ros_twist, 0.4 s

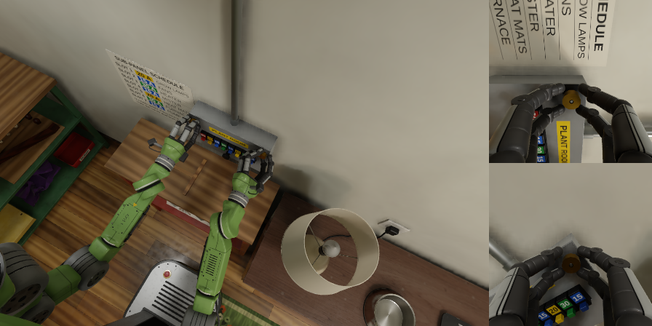R 662 -127 1165, 100 0 -1, 0 -83 -56, 20, tips 18 -18 147, 18 18 147, -18 16 146, -18 -17 147. L 660 133 1162, 100 0 0, 0 -2 100, 19, tips 19 18 147, 18 -16 146, -18 -16 146, -18 16 146. Base. Camera 296 -211 1972, 36 14 -92, 45 -89 4

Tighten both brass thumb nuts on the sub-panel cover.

right_twist: {linear: {x: 0.001, y: 0.000, z: -0.001}, angular: {x: -2.07, y: 0.01, z: 0.00}}
right_gripper: {position: 0.019}
right_thumb: {thumb_x: 0.000, thumb_y: 0.000, thumb_z: 0.000}
right_index: {index_x: 0.000, index_y: -0.010, index_z: -0.001}
right_middle: {middle_x: 0.000, middle_y: 0.000, middle_z: 0.000}
right_ring: {ring_x: 0.000, ring_y: 0.008, ring_z: 0.000}
left_twist: {linear: {x: 0.000, y: -0.002, z: 0.000}, angular: {x: -2.08, y: 0.01, z: 0.00}}
left_gripper: {position: 0.019}
left_thumb: {thumb_x: 0.000, thumb_y: -0.007, thumb_z: -0.001}
left_index: {index_x: 0.000, index_y: 0.000, index_z: 0.000}
left_middle: {middle_x: 0.000, middle_y: 0.000, middle_z: 0.000}
left_ring: {ring_x: 0.000, ring_y: 0.000, ring_z: 0.002}
cmd_vel: {linear: {x: 0.000, y: 0.000}, angular: {z: 0.000}}
